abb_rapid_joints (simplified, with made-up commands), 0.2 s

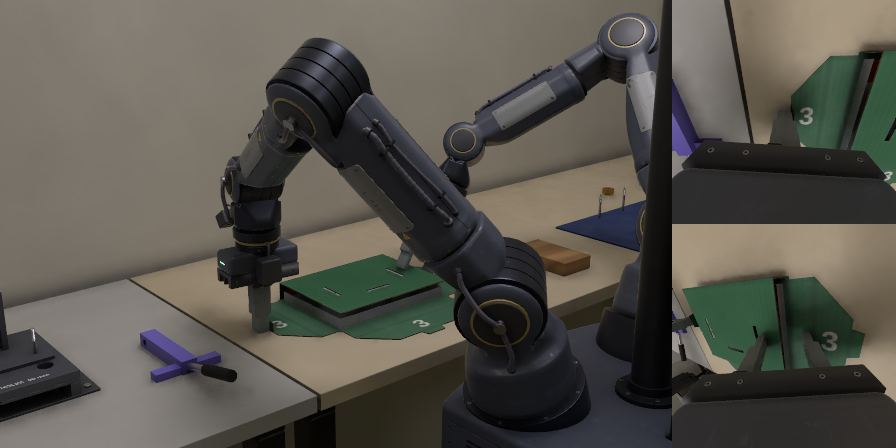R joints 10 38 37 108 -21 39 37, 423 5 28, 0 49 -87, -1 -87 -49, 52. L joints 40 25 36 106 -41 59 10, 425 318 12, 0 0 -100, -11 -99 0, 0. Torso joints 368. Base. Camera -637 997 551, 75 -59 -29, -62 -79 -2
T_ROB_R: MoveAbsJ [9.5,37.8,36.7,107.8,-20.7,38.5,36.7], v10, fine, tool0;
T_ROB_R: g_MoveTo 52.0;
T_ROB_L: MoveAbsJ [40.4,24.6,36.4,105.6,-41.2,58.9,10.4], v10, fine, tool0;
T_ROB_L: g_MoveTo 0.0;
Set_torso [368.2];
Set_base [0.0,0.0,0.0];

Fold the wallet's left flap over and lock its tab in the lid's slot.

T_ROB_R: MoveAbsJ [9.9,38.7,36.5,108.1,-20.9,37.5,36.3], v20, fine, tool0;
T_ROB_R: g_MoveTo 52.8;
T_ROB_L: MoveAbsJ [40.3,24.7,36.5,105.6,-40.9,58.9,10.3], v10, fine, tool0;
